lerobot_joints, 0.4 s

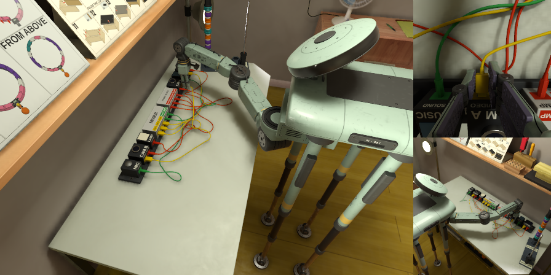R joints 58 99 -87 44 93 -101 -18, 767 -404 55, -5 0 -100, -8 100 0, 19. Torso joints 581. Base. Camera 267 786 984, 21 -65 -73, -95 -30 -1
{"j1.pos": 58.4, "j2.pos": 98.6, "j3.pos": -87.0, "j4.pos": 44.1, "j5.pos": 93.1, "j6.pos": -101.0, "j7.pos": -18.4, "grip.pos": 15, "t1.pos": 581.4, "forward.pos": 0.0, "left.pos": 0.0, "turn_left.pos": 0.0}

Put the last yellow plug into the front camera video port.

{"j1.pos": 55.6, "j2.pos": 98.5, "j3.pos": -87.1, "j4.pos": 39.7, "j5.pos": 92.4, "j6.pos": -100.5, "j7.pos": -20.1, "grip.pos": 0, "t1.pos": 581.4, "forward.pos": -0.1, "left.pos": 0.0, "turn_left.pos": 0.0}
